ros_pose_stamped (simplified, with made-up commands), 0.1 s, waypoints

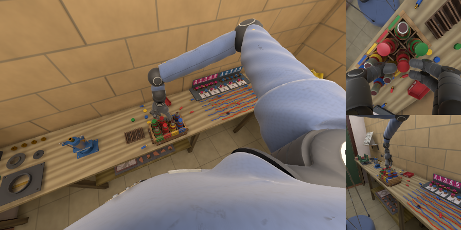R 595 -63 984, 2 2 -100, 65 76 2, 27, tips 0 -27 159, 15 22 160, -15 23 160. Base. Head -15 57. Camera 126 -23 1745, 52 -14 -84, -26 -97 0
pose: {position: {x: 0.5946, y: -0.0628, z: 0.9840}, orientation: {x: 0.346, y: 0.938, z: 0.011, w: 0.006}}
gripper: {position: 0.0271}
thumb: {thumb_x: 0.0000, thumb_y: -0.0269, thumb_z: 0.1585}
index: {index_x: 0.0152, index_y: 0.0220, index_z: 0.1596}
middle: {middle_x: -0.0152, middle_y: 0.0234, middle_z: 0.1600}
base: {forward: 0.0000, left: 0.0000, turn_left: 0.000}
head: {pan: -0.260, tilt: 0.994}

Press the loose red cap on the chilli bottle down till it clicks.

pose: {position: {x: 0.5947, y: -0.0627, z: 0.9882}, orientation: {x: 0.340, y: 0.940, z: 0.006, w: 0.003}}
gripper: {position: 0.0309}
thumb: {thumb_x: 0.0000, thumb_y: -0.0273, thumb_z: 0.1585}
index: {index_x: 0.0152, index_y: 0.0260, index_z: 0.1596}
middle: {middle_x: -0.0152, middle_y: 0.0260, middle_z: 0.1600}
base: {forward: -0.0001, left: 0.0006, turn_left: 0.000}
head: {pan: -0.256, tilt: 0.992}
